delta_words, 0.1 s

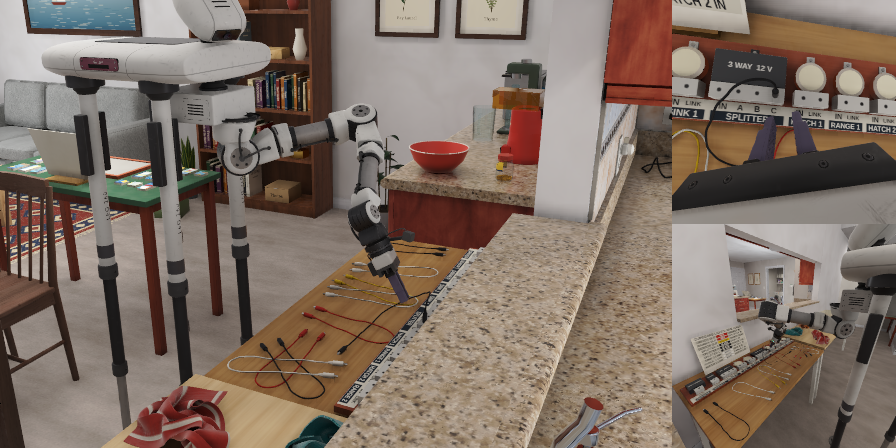R 163 736 1548, 44 86 -27, -18 -21 -96, 24. Base. Camera 1564, 0 33 94, 100 1 0

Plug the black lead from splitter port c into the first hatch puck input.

R left 22 up 9 near 3 tipnear 4 ccw 8 tipleft 12 B500500500
